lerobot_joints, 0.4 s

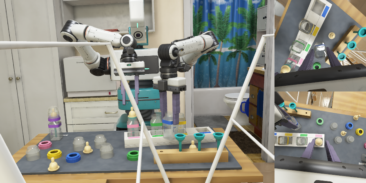R joints 130 16 -113 101 -73 70 78, 480 -33 1048, 34 0 -94, 0 -100 0, 41. L joints 112 17 -115 67 116 -83 -4, 563 123 990, 1 0 -100, 74 67 0, 49. Torso joints 344. Base. Camera 1524 50 1285, -98 -5 -18, -4 100 -5
{"right_j1.pos": 130.1, "right_j2.pos": 15.6, "right_j3.pos": -113.3, "right_j4.pos": 100.8, "right_j5.pos": -72.8, "right_j6.pos": 70.0, "right_j7.pos": 78.4, "right_grip.pos": 32, "left_j1.pos": 112.4, "left_j2.pos": 17.2, "left_j3.pos": -114.6, "left_j4.pos": 66.9, "left_j5.pos": 116.4, "left_j6.pos": -83.1, "left_j7.pos": -4.4, "left_grip.pos": 38, "t1.pos": 343.7, "forward.pos": 0.0, "left.pos": 0.0, "turn_left.pos": 0.0}

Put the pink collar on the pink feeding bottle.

{"right_j1.pos": 130.9, "right_j2.pos": 27.9, "right_j3.pos": -116.3, "right_j4.pos": 103.5, "right_j5.pos": -70.5, "right_j6.pos": 72.6, "right_j7.pos": 67.5, "right_grip.pos": 56, "left_j1.pos": 122.7, "left_j2.pos": 28.3, "left_j3.pos": -112.8, "left_j4.pos": 77.1, "left_j5.pos": 119.1, "left_j6.pos": -91.1, "left_j7.pos": -18.6, "left_grip.pos": 35, "t1.pos": 342.9, "forward.pos": -0.1, "left.pos": 0.0, "turn_left.pos": 0.0}
